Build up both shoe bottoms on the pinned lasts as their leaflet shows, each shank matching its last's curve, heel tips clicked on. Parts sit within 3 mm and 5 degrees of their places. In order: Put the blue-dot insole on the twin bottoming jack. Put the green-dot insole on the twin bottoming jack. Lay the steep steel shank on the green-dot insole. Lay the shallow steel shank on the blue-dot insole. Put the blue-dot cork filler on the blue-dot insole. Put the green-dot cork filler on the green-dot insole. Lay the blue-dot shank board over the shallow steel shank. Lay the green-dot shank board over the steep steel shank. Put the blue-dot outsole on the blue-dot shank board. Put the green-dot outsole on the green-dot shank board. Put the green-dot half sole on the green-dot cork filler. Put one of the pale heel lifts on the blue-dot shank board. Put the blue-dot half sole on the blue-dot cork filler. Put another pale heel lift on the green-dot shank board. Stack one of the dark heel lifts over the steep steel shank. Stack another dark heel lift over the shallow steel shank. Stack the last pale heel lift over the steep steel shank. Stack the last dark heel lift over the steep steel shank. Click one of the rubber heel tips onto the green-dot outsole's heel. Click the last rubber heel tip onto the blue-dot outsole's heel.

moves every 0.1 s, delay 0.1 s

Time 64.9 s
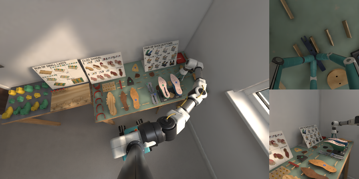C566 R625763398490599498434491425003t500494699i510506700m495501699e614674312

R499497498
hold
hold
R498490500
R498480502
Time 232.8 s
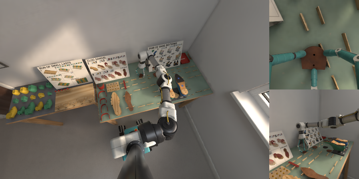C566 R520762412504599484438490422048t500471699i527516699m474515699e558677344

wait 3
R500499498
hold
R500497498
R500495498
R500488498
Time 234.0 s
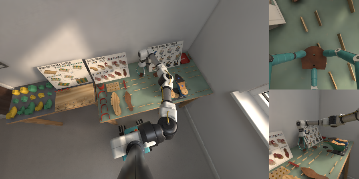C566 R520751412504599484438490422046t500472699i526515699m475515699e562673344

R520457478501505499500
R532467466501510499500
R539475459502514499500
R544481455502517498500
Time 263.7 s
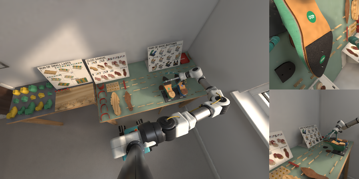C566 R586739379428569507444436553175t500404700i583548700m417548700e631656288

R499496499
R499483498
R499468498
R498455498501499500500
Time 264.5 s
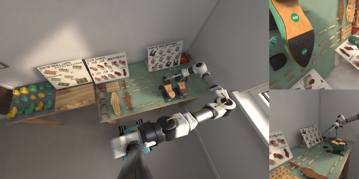C566 R585722378434574508434436539175t500404700i583548700m417548700e633650283

R492492498527471477500
R492493498526469475500e502498495
R492494498525467474500
R491495498523466474500
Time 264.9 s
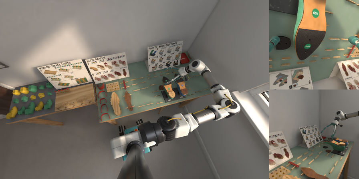C566 R584720378454588514411454491175t500404700i583548700m417548700e634647280

R491495498520465474500
R491496497517464473500
R491497498515464472500
R490498498513463471500
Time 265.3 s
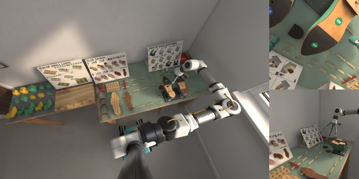C566 R583720378477595519416491446175t500404700i583548700m417548700e634647281

R490498498511463471500
R490498498508463470500
R490498498506463470500
R490499498503463469500e492508523
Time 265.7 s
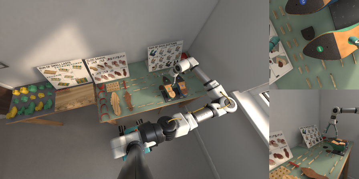C566 R581720378501597525452523416175t500404700i583548700m417547700e632650287

R490500498501463469500e491508524
R490501497498464468500e487509528
R491502498496465468500e486510528
R491502498493466467500e483510531
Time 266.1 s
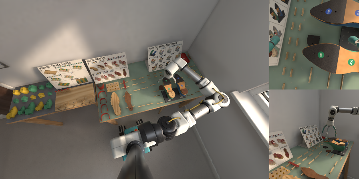C566 R580721379525592531504531405175t500404700i583548700m417547700e628654297

R492503498491467467500
R491505498490470468500
R492509498490474472500
R494525498493483481500
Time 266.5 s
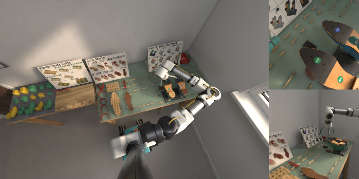C566 R579722379546582534548510413175t500404700i583548700m417547700e621657308

R497540498
R498547498
R499541498
R499526499
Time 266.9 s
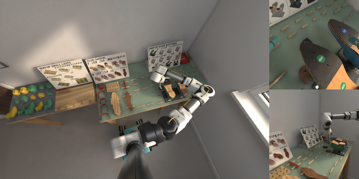C566 R579737378551579535554502416175t500404700i583548700m417547700e618662311

R499511499
hold
R499499498
hold
R501500499
R508507500
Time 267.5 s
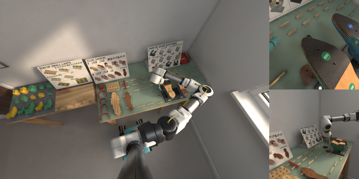C566 R578740378550579535554503416175t500404700i583548700m417547700e618663311

R515515502
R520520503500500499500
R519521503
R512520502
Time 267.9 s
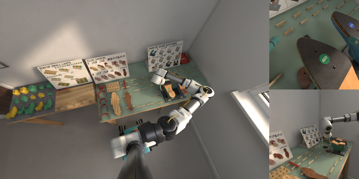C566 R584745380551579535554502416175t500404700i583548700m417547700e620664309

R506518502
R500512507
R497506513
R495502518
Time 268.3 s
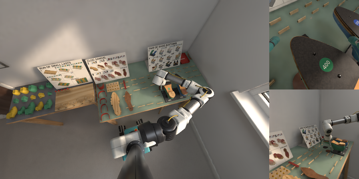C566 R586751382551579535554502416175t500404700i583548700m418549700e619666310

R494501522m499497500
R493500524501500500500
R492500525m498494500
R493499525m497494500
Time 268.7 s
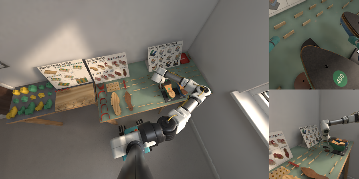C566 R585752389551579533554501416175t500404700i583548700m419551699e615668314

R493499524m497494500
R493499524
R493499524m497495500
R493500524e487502513
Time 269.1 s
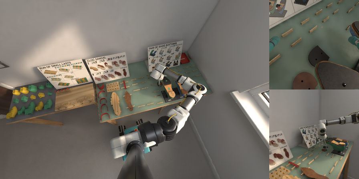C566 R582752398551579533554501416175t500404700i583548700m418548699e611669319

R493500524
R493500523
R493498522
R495491514m498495501
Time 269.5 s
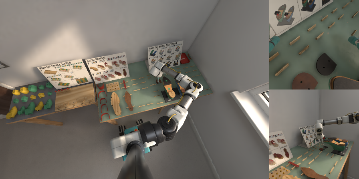C566 R581752406551580533554500416175t500404700i583548700m417548699e606670323

R498482506
R499473500m500500501
R499470498m502503500
R499477498m502503500
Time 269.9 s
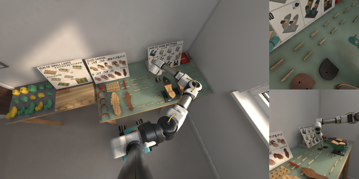C566 R580746408551579534554502416175t500404700i583548700m416545700e606668323

hold
hold
hold
R497484498t500502500i498499500m502500500
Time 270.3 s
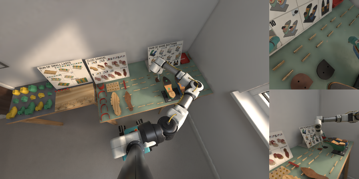C566 R580742408551579535554502416175t500404700i583548700m417547700e607667323

R494471496501501501500t500508500i493496500m506497500
R491465495503509508500t500511500i490494500m509495500
R490471494505519516500t500511499i491495499m509495499
R492480495506528522500t500511499i491495499m509495499
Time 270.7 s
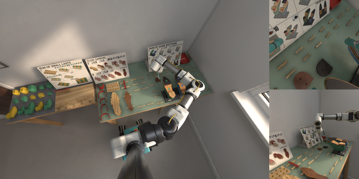C566 R577733407547582533546509412153t500417700i571541700m428542700e608664323

R495486496507533525500t500511500i490494500m509495500
R496490497506536525500t500513500i489494500m510494500
R497492497504536524500t500513500i489494500m510494500
R495492497502537523500t500512500i490494500m510494500
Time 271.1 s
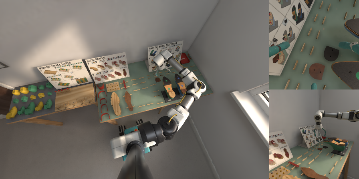C566 R574730405532592522501523403121t500434699i558534699m441534700e609664321

R494492496501537521500t500513500i489493500m510494500
R493492496499539520500t500512500i489494500m510494500
R493493496498539520500t500512500i489494500m510494500
R493496496496540519500t500512500i489494500m510494500
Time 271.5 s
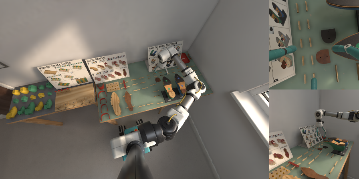C566 R571728404516598511452517414089t500451699i543525699m454526700e609665321

R494500496494539517500t500505500i496497500m510494500
R493510495494530512500t500504500i496497500m504498500
R493522496496520508500t500501500i499499500e498508500
R494539497498510504500t500506499i493496499m505497499
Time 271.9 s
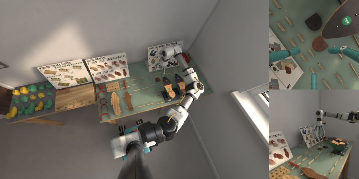C566 R568731402501600501421501439073t500458699i537521699m462522700e608668322

R497551498t500501500i499500500m502499500
R499552498
R499543499
R500525498t500499500
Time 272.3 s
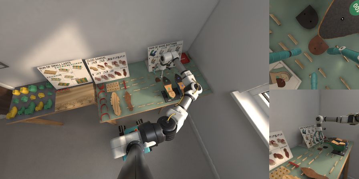C566 R567749401499600500418499442070t500459699i536521699m464521699e607673321

R499511498
hold
hold
hold
R501508495
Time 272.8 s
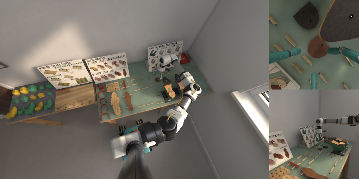C566 R567752402499600500419500442070t500459699i536521699m464521699e607674321

R502517491
R503523489500500499500
R502521490
R501519493
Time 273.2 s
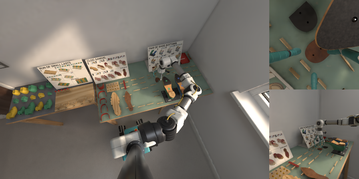C566 R568759399500600500419500442070t500459699i536521699m464521699e608676319

R501517496
R500511498
hold
hold
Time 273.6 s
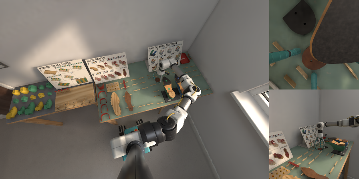C566 R568764398500600500419500442070t500459699i536521699m464521699e608678318

Rt500503500i498499500m503499500
Rt500508500i493496500m507496500
Rt500512500i490494500m510494500
Rt500512500i490494500m510494500
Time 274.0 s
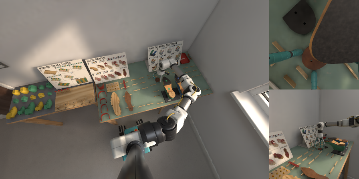C566 R568764398500600500419500442055t500467699i530517699m470517700e608678318

Rt500501500i499499500m502499500
Rt500506499i491495498m509495498
Rt500506499i490495498m509495498
hold
Rt500506499
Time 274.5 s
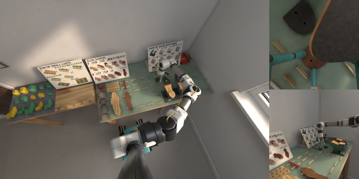C566 R569763398500600500419500442047t500472699i527516699m474515699e608677319

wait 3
R500499498
R500497498
R500495499
R499488500
R498478502
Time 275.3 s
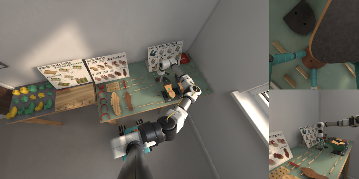C566 R569763398500600500419500442047t500472699i526516700m474514700e608677318

R497465506
R497454509
R497442508
R498436503
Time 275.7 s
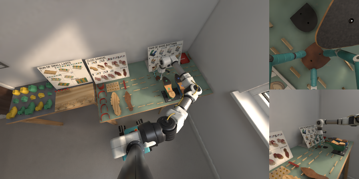C566 R568751401500600500419500442047t500472699i526516700m474514700e607673320

R502435494
R505441485500498500500
R508456477500487500500
R510472472500475500500
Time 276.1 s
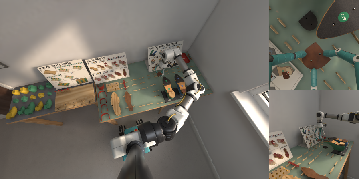C566 R569729399500600501419500441047t500472699i526516700m473514700e611666318

R511486470499463499500
R511494469499457499500
R512497469499454500500
R512498468499453500500
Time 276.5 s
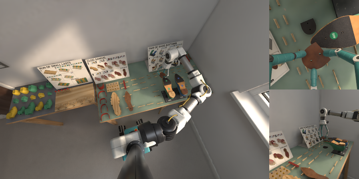C566 R573724389501600501453501412047t500472699i526516700m473514700e618662311

R512498469500453500500
R511498469500452500500
R511498470499452500500
R510498471499453500500
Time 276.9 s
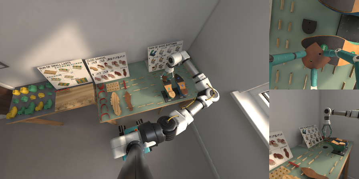C566 R577724378500600501508501400047t500472699i526516700m473514700e625658301

R510499472499453500500
R510498472500453500500
R511498471500452500500
R511498471500452500500
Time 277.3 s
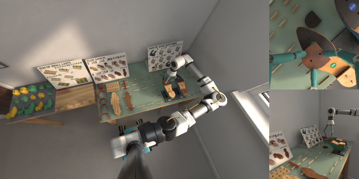C566 R581724369500600501561500421047t500472699i526516700m473514700e630653292

R511499471499452500500
R510498471499453500500
R511498470499453500500
R512498468500453500500e509479467
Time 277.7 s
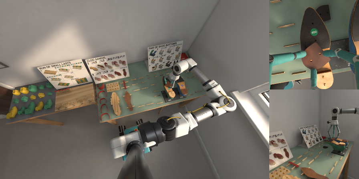C566 R585724359500600500595500468047t500472699i526516700m473514700e634646283

R513498466500452500500e509479463
R514498463500453501500
R514498463499456500500
R513500465499461500500
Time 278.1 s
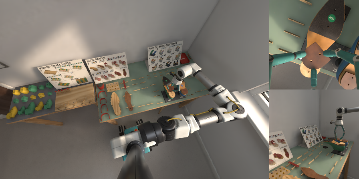C566 R590724348500600501597500525047t500472699i526516700m473514700e636638270

R509505474500473500500
R506511483
R502510492
hold
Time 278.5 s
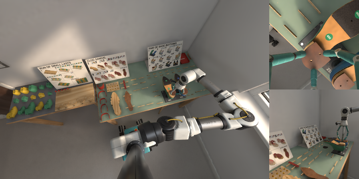C566 R593727339500600501585500552047t500472699i526516700m473514700e636634263

hold
hold
R499501498500498499500
R499503497500496499500
R498506497500496499500
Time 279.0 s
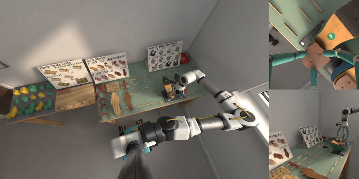C566 R593728339500600500585500553047t500472699i526516700m473514700e636634263

R499507498
R499509499
R499509499
R499506499
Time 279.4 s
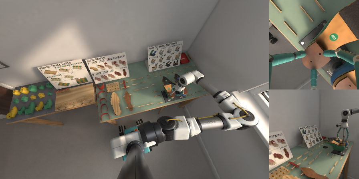C566 R593731339501600500583499556047t500472699i526516700m473515700e636635264

hold
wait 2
Rt500504499i493495498m508496498
Rt500500499i498498499m503499499
Rt500494500i503502500m497502500
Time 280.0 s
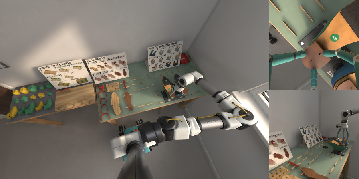C566 R593733339501600500583499556047t500471699i527515699m474514699e636635264

Rt500493500i505503500m495504500
Rt500494500
Rt500497500
hold
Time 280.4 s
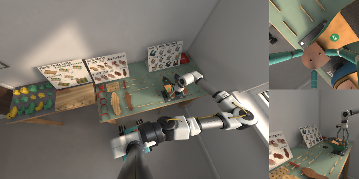C566 R593732339501600500583499556059t500464699i531518699m469518699e636635264

hold
R499494499t500494500i505503500m495503500
R499485499t500489500i510506500m490506500
R498481505500504500500t500490500i509505500m491505500
R496485515500513500500
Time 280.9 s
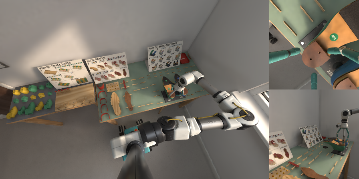C566 R593729339501600501584499555080t500453699i540523699m460523699e636634264

R495492527500524500500i502501500m498501500
R494496537500535500500
R494497540501543499500
R493497538501547499500
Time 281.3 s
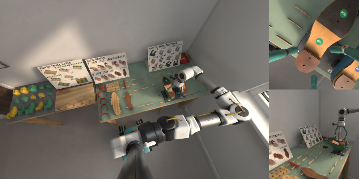C566 R592727350501600500598499521083t500452699i541524699m459524699e635640274

R494497535501547499500
R494497533501547499500
R494497532502548499500
R494497531502548499500
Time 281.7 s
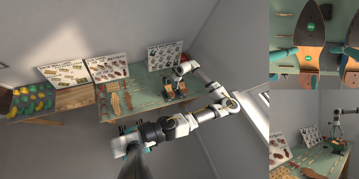C566 R590727363502600500593498464083t500452699i541524699m459524699e633648285

R495497531502548499500
R495497530502547500500
R495497531502547500500
R495497531502548499500
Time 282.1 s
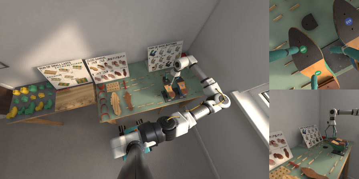C566 R589726374502600500558499418083t500452699i541524699m459524699e629655294

R494497533501548499500e483515530
R494497534501548499500e482513529
R494498533502547499500e481511529
R494499530502547499500e482510525
